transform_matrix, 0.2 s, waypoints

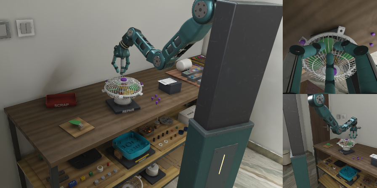R 579 173 1013, 0 0 -100, -66 -75 0, 22, tips 0 -19 152, 17 10 153, -16 9 153. Base. Camera -706 627 1530, 81 -38 -44, -39 -92 7
matrix: 0.749 -0.662 -0.003 0.579 -0.662 -0.749 -0.003 0.173 0.000 0.004 -1.000 1.013; gripper: 0.022; thumb: 0.000 -0.019 0.152; index: 0.017 0.010 0.153; middle: -0.016 0.009 0.153
base: 0.000 0.000 0.000

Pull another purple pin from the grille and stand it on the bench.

matrix: 0.654 -0.756 0.000 0.586 -0.756 -0.654 -0.002 0.224 0.002 0.001 -1.000 1.007; thumb: 0.000 -0.019 0.153; middle: -0.016 0.010 0.153
